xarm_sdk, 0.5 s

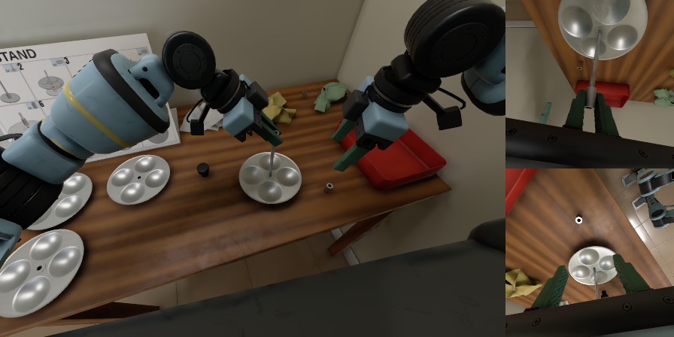R 421 -235 179, 9 20 -98, -92 39 -1, 69. L 481 -118 180, -11 -66 -74, 99 -17 0, 15. Base. Camera 197 -14 470, 58 -12 -80, -20 -98 0
right.set_servo_cartesian([421.3, -235.0, 178.5, -179.6, 12.6, -113.0])
right.set_gripper_position(533)
left.set_servo_cartesian([481.3, -118.0, 180.4, 179.7, 42.1, 80.1])
left.set_gripper_position(116)
base.move(0.0, 0.0, 0.0)

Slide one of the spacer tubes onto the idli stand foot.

right.set_servo_cartesian([421.1, -234.9, 178.3, -179.6, 12.6, -113.0])
left.set_servo_cartesian([481.4, -117.2, 165.5, 179.7, 42.0, 80.1])
left.set_gripper_position(1)
base.move(-0.1, 0.0, 0.0)
